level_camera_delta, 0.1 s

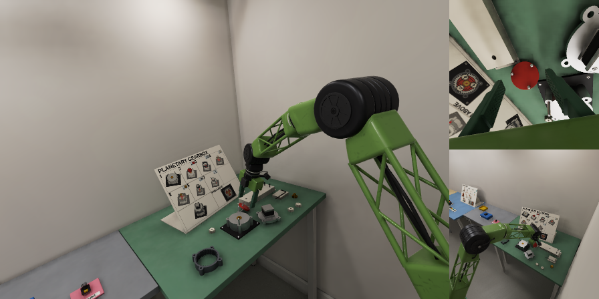R 44 495 891, -25 96 14, 53 26 -81, 74. Camera 548, -3 26 97, 99 11 0

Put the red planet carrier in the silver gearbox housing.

R496516502500501500500
